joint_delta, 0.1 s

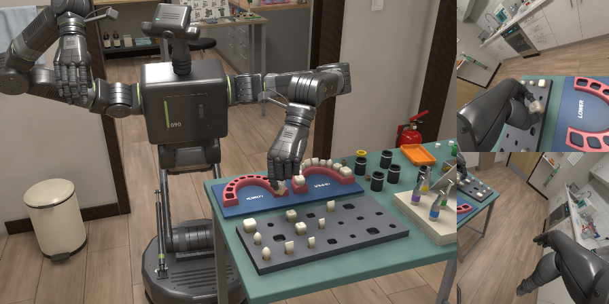R joints 153 58 -81 109 -75 107 -126, 379 -256 286, 0 0 -100, 100 0 0, 96, tips 15 -12 123, 21 106 124, 4 106 125, -13 107 122, -28 104 102. L joints 123 44 -96 82 105 -64 -2, 617 189 104, 1 0 -100, -76 65 0, 9, tips 15 -30 124, 16 -66 125, 7 -44 64, -10 -41 57, -22 -42 52. Torso joints 158. Base. Camera 1396 -35 617, -87 12 -47, 15 99 -4

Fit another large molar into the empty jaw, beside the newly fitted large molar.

R502499501498501502500500t500500500 L480548544526598447310491t501490497i501510497m500499499r500499499l500500500 T499 B500500500
